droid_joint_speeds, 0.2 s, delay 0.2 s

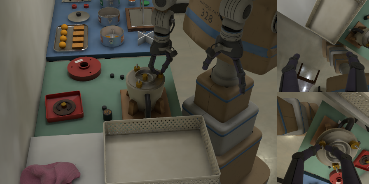R joints 123 4 -122 124 -49 11 -149, 285 -112 185, 1 0 -100, 99 -10 1, 11, tips 0 -15 146, 0 12 145. L joints 149 27 -119 114 -70 45 -98, 331 224 381, 0 0 -100, 0 -100 0, 126, tips 0 75 146, 0 -74 147. Torso joints 481. Base. Camera 1102 774 1103, -47 -59 -65, -78 63 0

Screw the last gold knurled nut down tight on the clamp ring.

[-0.10, 0.04, 0.17, 0.00, -0.22, -0.02, 2.23, 1.00, 0.000, 0.033, -0.020, 0.000, -0.051, -0.028, 0.01, -0.01, 0.00, -0.02, -0.01, 0.02, -0.02, 0.00, 0.000, 0.000, 0.000, 0.000, 0.000, 0.000, -0.007, 0.000, 0.000, 0.00]
